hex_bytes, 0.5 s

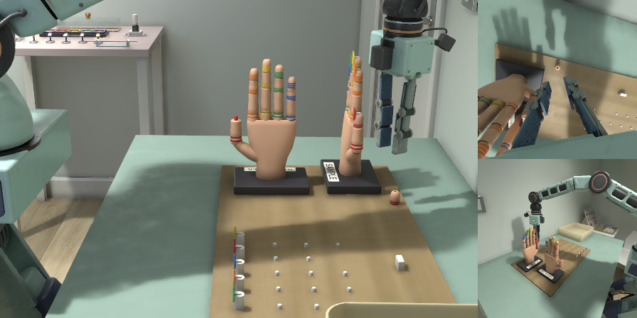R 268 410 1193, -2 100 0, 48 1 -88, 30. Base. Camera 546, 0 35 94, 100 0 0

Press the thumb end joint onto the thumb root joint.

88D83DB1B7ED8017BFC82800800800
